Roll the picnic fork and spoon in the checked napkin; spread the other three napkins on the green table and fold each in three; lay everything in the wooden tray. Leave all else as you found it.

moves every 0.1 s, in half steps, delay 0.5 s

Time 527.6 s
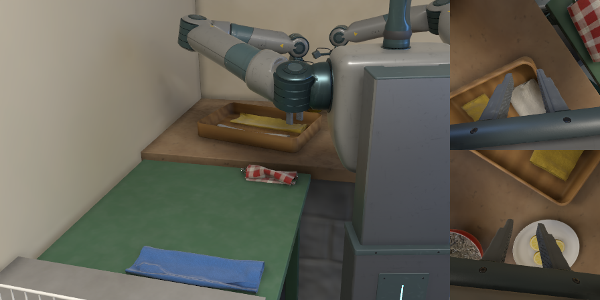C523 R605639672498600500521501598044e680552632 L563639632500600504429503430044e480554618

L532500471500488497500
L508500489
hold
hold
hold
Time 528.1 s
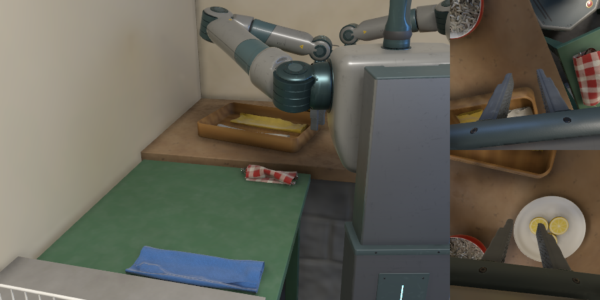C523 R615639676497600497550504587044e686552631 L579638617501600504447504415044e497550628

hold
hold
L500500500
hold
hold
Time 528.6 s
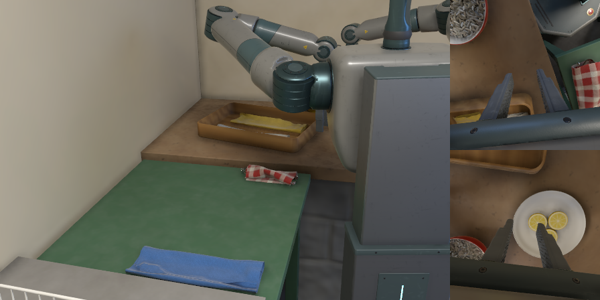C523 R616639677498600496552504586044e686552631 L580639616502600504449504414044e498550628

hold
hold
B500500501
B500500505
B500500511
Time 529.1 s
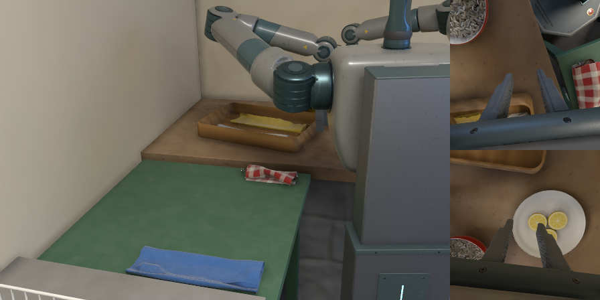C523 R616639677498600496552504586044e686552631 L580639617502600504449504414044e498551628

B500500518
B500500525
B500500531
B500500536
B500500541
B500500547
B499500553
